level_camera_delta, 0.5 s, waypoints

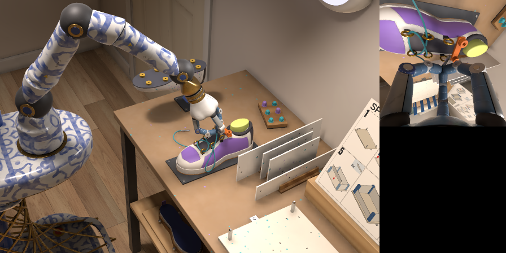R 111 1181 1372, 47 88 -4, 88 -46 12, 1, tips 0 -11 132, 9 5 132, -3 3 133. Base. Camera 1313, 1 65 76, 100 -2 0

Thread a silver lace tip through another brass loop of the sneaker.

R502517504494490493499t500504498i496497497m504497496 B500500500
